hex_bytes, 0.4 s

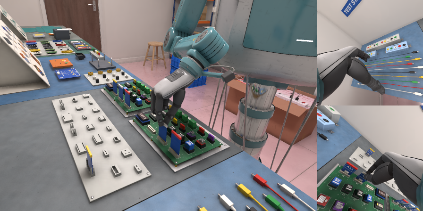R 27 280 446, -11 99 -7, -89 -12 -44, 0, tips 15 40 123, 17 52 125, 6 45 64. L 304 49 205, 0 100 0, 40 0 92, 96, tips 15 12 123, 21 -106 124, 4 -106 125. Base. Camera 356, 3 47 88, 100 -5 0

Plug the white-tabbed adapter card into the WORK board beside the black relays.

7FF7D8874800800800FE9800800800800800800800800800800800800800800800000800800800800800800800800800800800800
